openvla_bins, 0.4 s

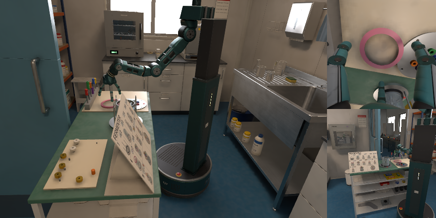R -385 -98 1502, -5 90 43, 98 12 -14, 148, tips 0 -85 153, 73 42 153, -74 42 153. Base. Camera 655, 5 -90 -43

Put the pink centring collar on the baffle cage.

127 134 132 128 127 127 255 128 128 128 128 128 128 128 128 128 128 128 128
